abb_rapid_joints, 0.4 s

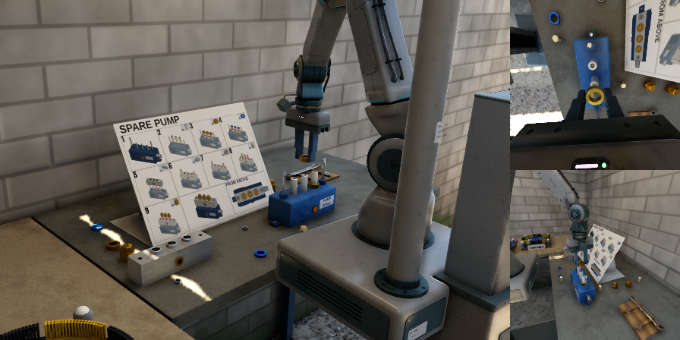R joints -22 16 -40 128 16 41 54, 420 -88 168, -1 0 -100, 99 12 -1, 31. Torso joints 577. Base. Camera -537 844 587, 74 -59 -33, -61 -79 4
MoveAbsJ [-22.3,16.3,-40.3,128.1,15.6,40.7,54.4], vmax, fine, tool0;
g_MoveTo 31.0;
Set_torso [576.6];
Set_base [0.0,0.0,0.0];

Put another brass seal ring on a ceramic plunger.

MoveAbsJ [-22.9,18.1,-41.4,128.6,18.3,39.2,51.8], vmax, fine, tool0;
g_MoveTo 25.5;
Set_base [-0.1,0.0,0.0];
